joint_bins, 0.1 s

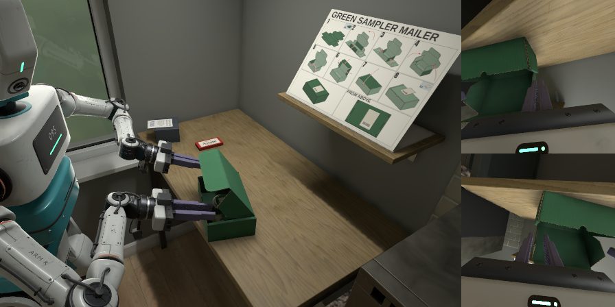R joints 61 35 -95 125 -15 -87 89, 535 -86 122, 96 7 -29, -9 99 -6, 27. L joints 48 48 -79 129 -16 -76 84, 539 153 121, 95 -5 -31, 6 100 1, 5. Torso joints 382. Base. Camera 469 -744 775, 16 81 -56, 98 -17 2

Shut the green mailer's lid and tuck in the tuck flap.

138 126 137 129 162 124 111 76 142 136 135 122 173 142 113 0 128 128 128 128
